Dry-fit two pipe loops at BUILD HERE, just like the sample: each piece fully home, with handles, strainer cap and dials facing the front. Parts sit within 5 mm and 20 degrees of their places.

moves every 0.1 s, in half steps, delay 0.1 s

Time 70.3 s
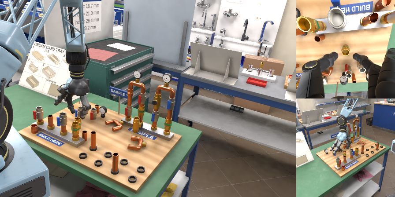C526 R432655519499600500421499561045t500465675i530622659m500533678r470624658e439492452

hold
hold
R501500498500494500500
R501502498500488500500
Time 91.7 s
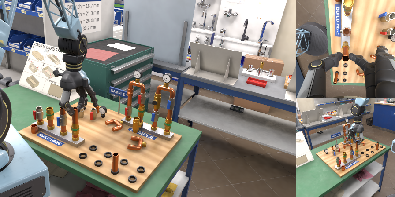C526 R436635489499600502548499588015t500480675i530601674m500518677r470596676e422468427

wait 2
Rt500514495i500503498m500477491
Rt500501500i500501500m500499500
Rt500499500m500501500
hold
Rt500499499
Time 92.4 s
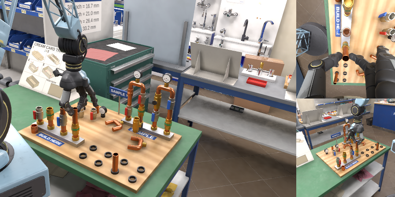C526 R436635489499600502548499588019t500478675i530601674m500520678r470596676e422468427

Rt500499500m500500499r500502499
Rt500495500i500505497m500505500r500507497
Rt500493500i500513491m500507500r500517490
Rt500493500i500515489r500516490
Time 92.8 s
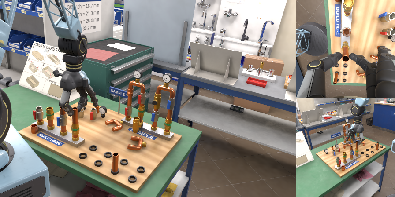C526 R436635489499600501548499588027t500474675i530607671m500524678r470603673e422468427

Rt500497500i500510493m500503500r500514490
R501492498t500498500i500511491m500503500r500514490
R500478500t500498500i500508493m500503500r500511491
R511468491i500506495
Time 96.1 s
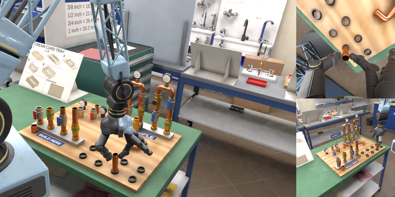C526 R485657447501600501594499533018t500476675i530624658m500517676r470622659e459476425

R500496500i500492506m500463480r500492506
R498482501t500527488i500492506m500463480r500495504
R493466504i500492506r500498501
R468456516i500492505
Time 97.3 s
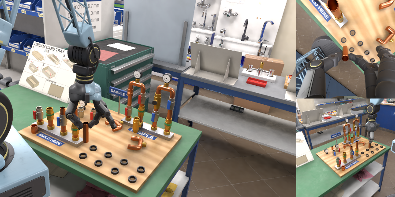C526 R448633467501600501594499533015t500479674i530597675m500517676r470600674e427461414

R397460564e447494495
R396462566e452498499
R396466566r500498500e455502504
R395468568e457506513
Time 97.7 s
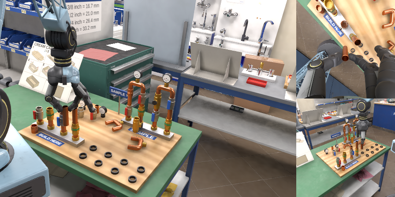C526 R425624480501600501594499533015t500479674i530594676m500517676r470598675e415461413

R397472571r500498501e461510520
R400478575e461516528
R401484578e461522535
R409494578e463528543
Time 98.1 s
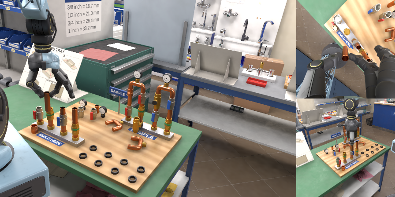C526 R402619496501600501594499533015t500479674i530594676m500517676r470596676e406464419

R424506578501498502500e467534551
R451522569
R475534557
R493536538
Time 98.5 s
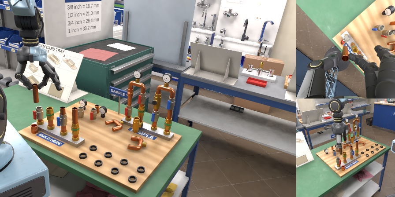C526 R388621511500600500594500534015t500479674i530594676m500517676r470595676e400472431

R503532518
R505518505
hold
hold
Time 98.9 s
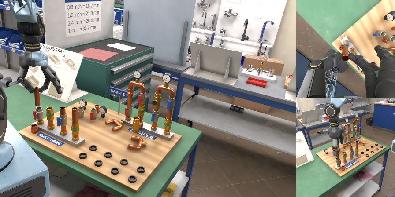C526 R388627515500600501594500534015t500479674i530594676m500517676r470595676e400475434

hold
hold
R502504499
R502508501
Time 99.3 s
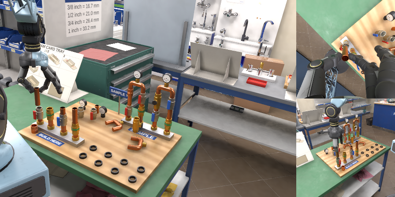C526 R388627515500600501594500534015t500479674i530594676m500517676r470595676e400475434

R502510501
R502510501502500501500
R502510499
R502510501
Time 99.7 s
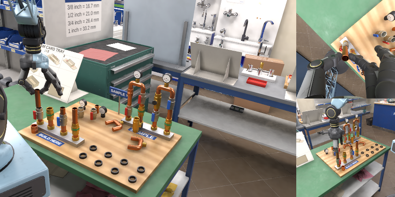C526 R388630515499600502594500534015t500479674i530594676m500517676r470595676e400476436

R500508500
R500508500
R500508500
R500510500
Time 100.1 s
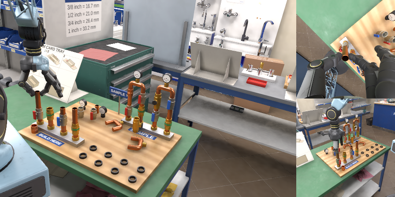C526 R388632515499600502594500534015t500479674i530594676m500517676r470595676e400477437

R500510500
R501510498
R502508499
R502508499
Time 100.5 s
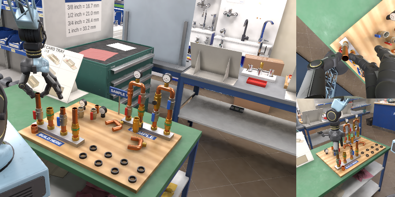C526 R388634515499600502594500534015t500479674i530594676m500517676r470595676e399478438

R500506500
R500504500
hold
hold
R500500500
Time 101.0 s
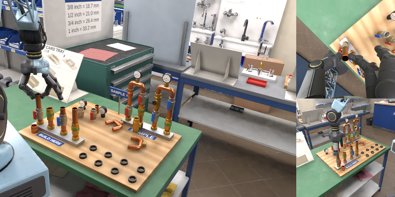C526 R388635516499600502594500534015t500479674i530594676m500517676r470595676e399478439

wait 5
Rm500461478r500499500
hold
Rt500517493m500471486
Rt500505498m500491497r500501500
Rt500499500m500500501
Rm500501500
hold
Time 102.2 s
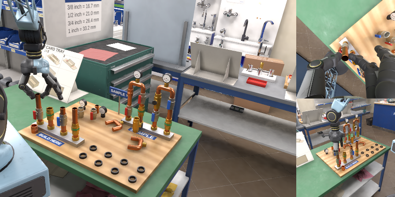C526 R388634516499600502594500534018t500477675i530594676m500518677r470596676e399478439

Rt500499500m500500499
Rt500496500i500504498m500503500r500504498
Rt500496500m500504500
Rt500496500m500504500
Ri500511494m500504500r500512493
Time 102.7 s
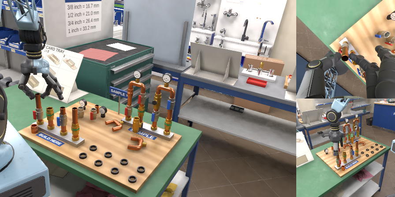C526 R388635516499600502594500534025t500474675i530597675m500522677r470598675e399478439

R500496500t500497501i500518490m500504501r500516490
R501484498t500494501i500516490m500507501r500519487
R504470501500502500500t500493501i500516489m500508501r500515489
R516458511500504500500i500512492r500511492
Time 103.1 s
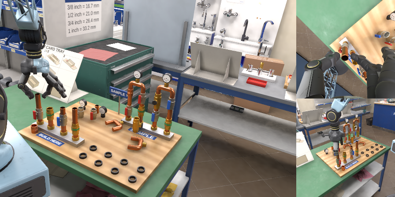C526 R388633516499600502594500534035t500469675i530613665m500527678r470615664e400477437

R535458524500512500500m500504500r500506495
R560480546498530499500i500504497r500503497
R580508562498550499500i500502498r500502498
R583532567500560500500
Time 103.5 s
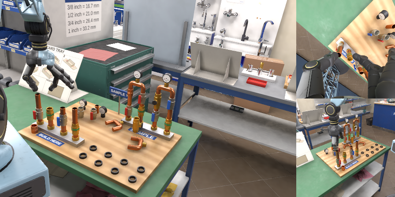C526 R398626523500600501598500518044t500465676i530624658m500532678r470623658e402478440

R582542563500566500500
R579548558500568500500
R575556559502566501500
R568562555502562501500
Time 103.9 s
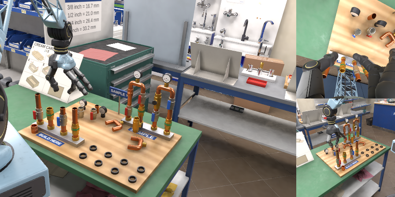C526 R415636537500600500595500469044t500465676i530624657m500533678r470625657e404491453

R562564547500554500500
R548564535501538498500
R533560524502520499500
R515546513502508499500
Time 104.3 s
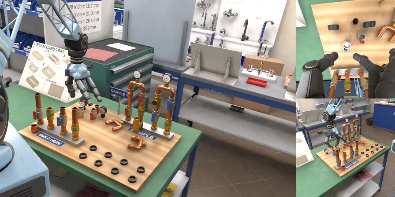C526 R427650546500600499578500438044t500465676i530624657m500533678r470625657e406504463

R507534504
R502516501502500501500
hold
R501498498
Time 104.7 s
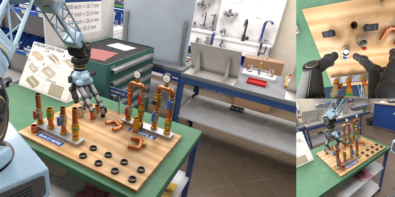C526 R428656547500600500577500436044t500465676i530624657m500533678r470625657e407507465

hold
R498504499t500502500m500498500
R499514498501502498500m500496500
R499526498501504498500t500509498i500497503m500486496r500495504
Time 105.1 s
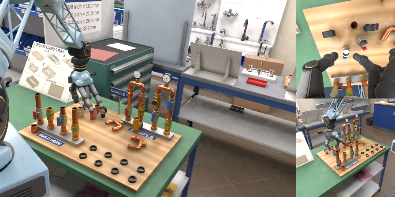C526 R428656547500600501577501436043t500466676i530624657m500532678r470625657e406508466

R499532498t500502500i500501500m500498500r500500501
R498528499t500507499i500498502m500491498r500498502
R500520500t500498501i500501499m500506502r500502498
R498512499t500500501m500503501
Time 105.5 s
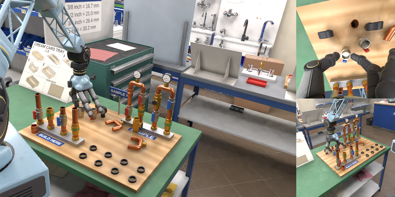C526 R428663547500600501576500435030t500471675i530624658m500524677r470623658e406512468

Rt500502501
R501500498t500504501
Rt500505500
Rt500505500r500501500
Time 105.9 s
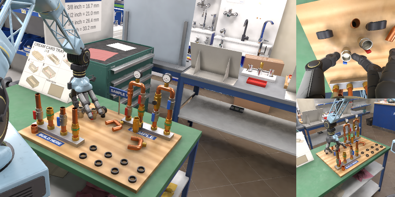C526 R428664547500600501576500435032t500473676i530624657m500528678r470624657e406512468

Rt500506500
hold
Rt500504499i500499501m500494499r500498502
R501496498t500503498i500497503m500493498r500497502
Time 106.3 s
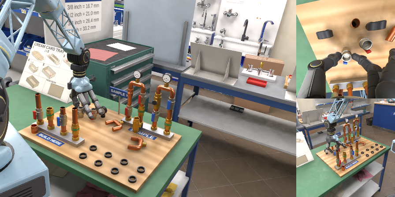C526 R428664547500600501576500435028t500477676i530624657m500528678r470625657e406512468

R501478496t500504498i500495504m500491498r500497503
R501456490t500505498i500495504r500497502
R505432468500496500500t500506498i500495504m500492498r500495504
R507416446498492499500i500496503m500492498
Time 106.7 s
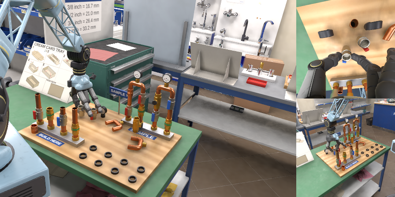C526 R428658545500600501576500435024t500478675i530619661m500525677r470621660e406505463

R511408426498488499500t500507498i500496503m500490498r500495504
R510410413500482500500t500508498m500489497r500496503
R512414406500480500500t500509497i500497502m500488496r500496503
R514418400498480499500t500509497i500497502m500486496r500497502
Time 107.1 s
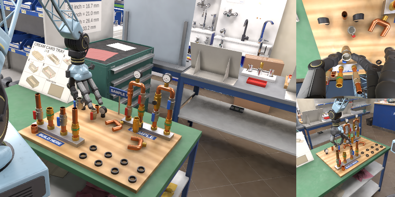C526 R430639529500600502583501444023t500479676i530615664m500525678r470616664e408484447

R512422398498480501500t500510497i500497502m500484495r500497502
R513426396496480501500
R514432398496482501500t500512496i500498502m500482494r500497502
R512442406498486499500
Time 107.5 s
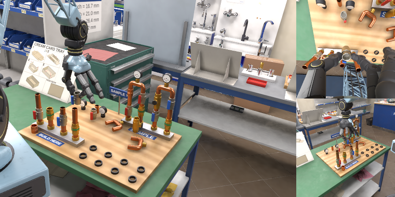C526 R433622507500600502590501456023t500479676i530613666m500525678r470613666e412468426

R511456418498492499500t500513495i500497502m500480493r500497502
R509472432498494501500t500514495m500479492
R506496458t500514494m500477491r500498502
R504512478t500515494i500498501m500476491r500498502
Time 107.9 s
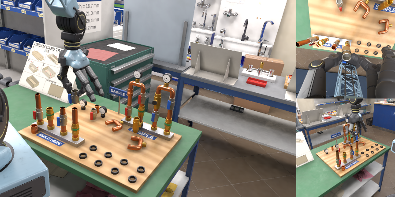C526 R436614491500600502593501462022t500479676i530609668m500525678r470610668e414461413

R500512492
R501504498498500499500t500516494i500497502m500474490
Rt500517493m500473489r500500499
Ri500497502m500472489r500500499
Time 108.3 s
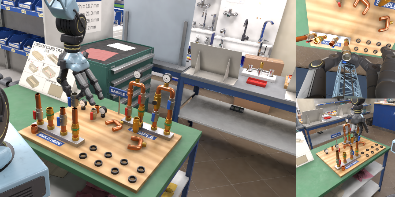C526 R436616489500600501593501462022t500480675i530607670m500525678r470608670e414461414

R499500502498500499500t500518492m500471488r500499500
R499502502496500501500t500519492i500498501m500470487r500496502
R499506504492502500500i500498501m500469487r500495503
R499510504489502501500t500520491i500497501m500468486
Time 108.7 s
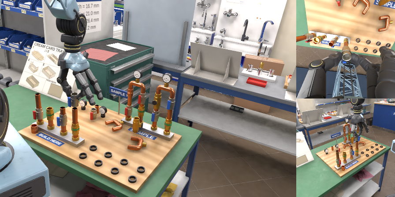C526 R436617489500600499592500462022t500480675i530605671m500525678r470606670e413462416

R499510504489500501500t500521491i500498501m500467485r500497502
R502510501494500500500i500498501m500466484r500497502
R501510498t500522490i500498501m500465484
R501508498m500464483r500497501
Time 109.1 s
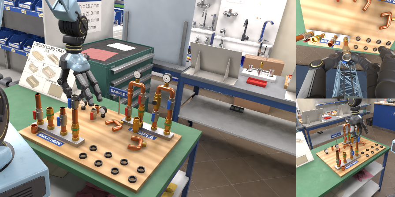C526 R436619490499600493592498461021t500480675i530602672m500525677r470602673e413465420

R500508500t500523489i500497501m500463482r500498501
R500508500t500524489i500497502m500462482r500498501
R500510500m500461481r500498501
R501510498t500525488i500498501m500460480
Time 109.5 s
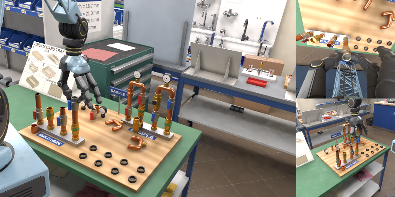C526 R436621490499600493592498461021t500480675i530599674m500525677r470599674e413465422

R501510498t500526488i500498501m500459479r500497501
R501508498t500526487i500498501m500458478
R501506498
R501506498i500498501r500499501
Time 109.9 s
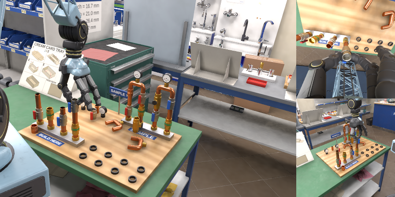C526 R436624490499600493592498461021t500480675i530597675m500525677r470596675e413466423

hold
hold
R500500500
hold
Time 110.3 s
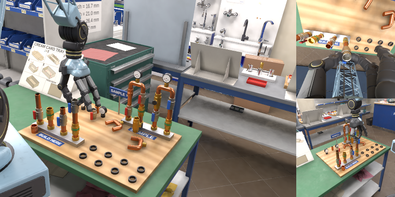C526 R436624489500600493592498461021t500480675i530596676m500525677r470596676e413466423

hold
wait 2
R500498500
hold
R500500500
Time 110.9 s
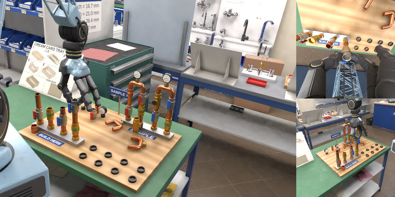C526 R436624490500600493592498461021t500480675i530596676m500525677r470596676e413466423

hold
Rt500517493m500471488r500499500
Rt500504499m500493498r500499500
Rt500499500m500500501r500501500
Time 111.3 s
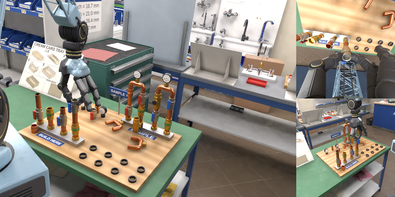C526 R436624490500600493592498461022t500480675i530596676m500525677r470595676e413466423

Rm500501500r500501500
Rt500500499
Rt500500499m500500499
Rt500497499m500502499
Rt500490500i500512494m500506500r500512494
Rt500488500i500519489m500506500r500517490
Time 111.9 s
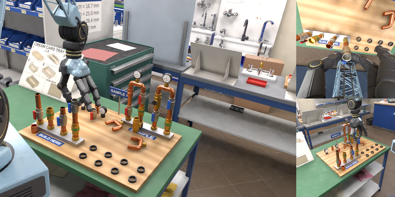C526 R436624490499600493592498461030t500475675i530598675m500529677r470598675e413466423

Rt500492501i500519488m500503501r500521487
R500496500t500495501i500516489m500502501r500517487
R500486500t500496501i500512491m500502501r500512490
R505474504i500508493m500501500
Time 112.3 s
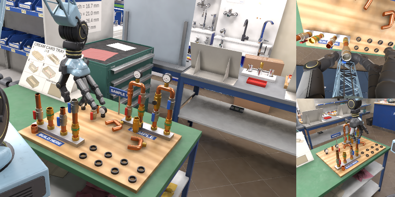C526 R436623490499600493592498461043t500467676i530620661m500533678r470618662e413466422

R520464512501502498500t500498500i500504496m500500499r500503497
R542468522505504495500m500499500r500503498
R570496532512508489500i500502499
R590524540519514483500r500505496
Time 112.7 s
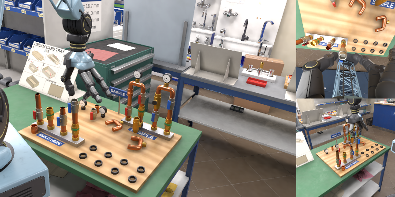C526 R444617494503600497591496458045t500465676i530624657m500533678r470619662e414465421

R600544545528520475500r500505495
R600552543533524470500r500504496
R595558539538524469500r500503497
R593562539542524470500r500505496
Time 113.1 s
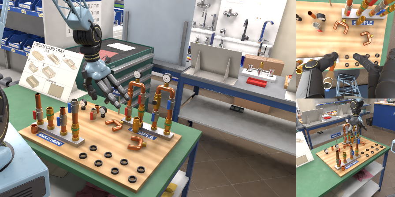C526 R466628504522596517581491443045t500465676i530625657m500533678r470621661e412471431

R593564539544524471500
R591564538543522475500
R583562536538516477500r500501499
R576560532530512483500
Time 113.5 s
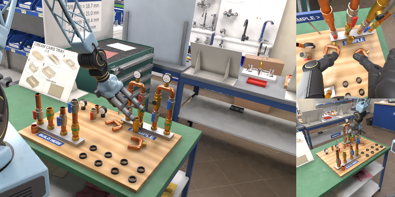C526 R485642514542583538570497429045t500465676i530625657m500533678r470625657e412485448

R561552526520508489500
R546544521512504493500
R531534517
R518526509
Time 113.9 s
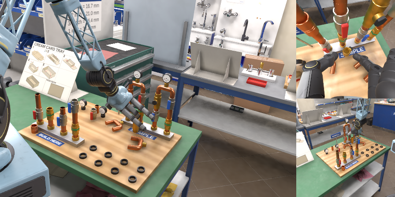C526 R496651519547577543567500426045t500465676i530625657m500533678r470625657e418496457

R509512505
R502504501
hold
hold
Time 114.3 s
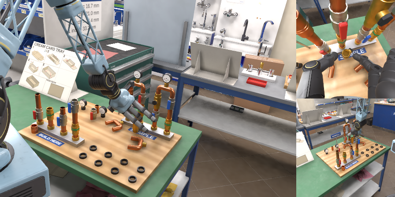C526 R497653520547576544567500426045t500465676i530625657m500533678r470625657e420497459

R505510504t500502500m500497500e495514511
R510520507m500496499r500499501e499524518
R514526510t500509498i500497502m500486496r500496503e507526519
R512524510t500502500i500500499m500499500r500499500e510524515
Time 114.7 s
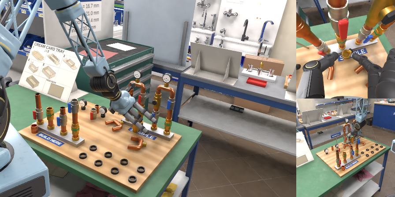C526 R499656521547576544567500426037t500467676i530624658m500528677r470624658e420501462

R509516507t500504499i500499500m500494499r500499501e507516510
R505510505501500498500t500499501i500503498m500504502r500503498e504510507
Rt500503501
Rt500503501
